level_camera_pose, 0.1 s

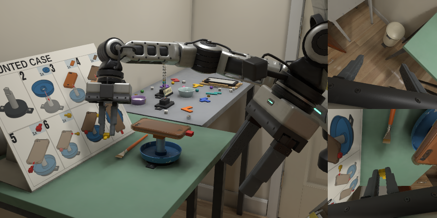R -138 376 934, -2 90 -43, 100 0 -5, 15. L 113 265 513, -53 85 -7, -13 0 99, 82. Base. Camera 1265, 1 32 95, 100 -2 0
R466594483498590457600500495015 L528566378447585493487500599082 B500500500

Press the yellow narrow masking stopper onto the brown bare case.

R466583490487589457595499469012
